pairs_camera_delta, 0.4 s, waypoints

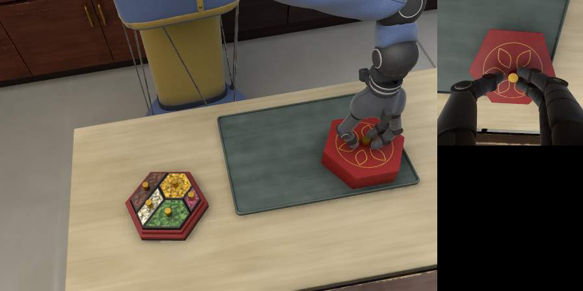R 339 -14 979, 7 57 82, 99 -17 3, 26, tips 0 -25 176, 15 23 178, -15 24 178. Camera 1693, -7 -58 -81

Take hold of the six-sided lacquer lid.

position x=+0 y=+1 z=+1 grip=+1 thumb thumb_x=+0 thumb_y=+0 thumb_z=+0 middle middle_x=+0 middle_y=+0 middle_z=+0
